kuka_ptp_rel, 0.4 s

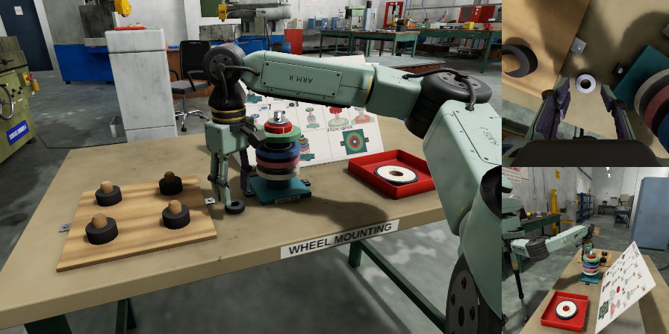R joints 48 101 -78 102 -77 99 -143, 714 31 44, 0 0 -100, 32 -95 0, 53. Torso joints 544. Base. Camera 188 247 359, 81 -40 -42, -45 -89 -3

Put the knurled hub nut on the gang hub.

PTP_REL {A1 0.31, A2 -1.90, A3 -2.19, A4 1.42, A5 -2.22, A6 -1.92, A7 0.41}
